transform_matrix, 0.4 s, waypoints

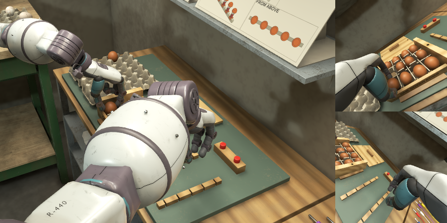R 718 -383 174, 0 0 -100, 96 29 0, 19, tips 21 38 153, 30 78 155, 6 77 155. L 698 39 84, 0 0 -100, -100 9 0, 20, tips 22 -30 153, 23 -85 155, 9 -55 79. Base. Camera 258 -919 801, 47 66 -58, 83 -56 2
right matrix: -0.293 0.956 0.003 0.718 0.956 0.293 -0.004 -0.383 -0.005 0.001 -1.000 0.174; gripper: 0.019; thumb: 0.021 0.038 0.153; index: 0.030 0.078 0.155; middle: 0.006 0.077 0.155
left matrix: -0.092 -0.996 0.004 0.698 -0.996 0.092 -0.002 0.039 0.002 -0.004 -1.000 0.084; gripper: 0.020; thumb: 0.022 -0.030 0.153; index: 0.023 -0.085 0.155; middle: 0.009 -0.055 0.079
base: 0.000 0.000 0.000

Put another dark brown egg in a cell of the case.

left matrix: -0.092 -0.996 0.003 0.697 -0.996 0.092 -0.002 0.039 0.002 -0.004 -1.000 0.084; gripper: 0.022; thumb: 0.021 -0.028 0.153; index: 0.022 -0.087 0.155
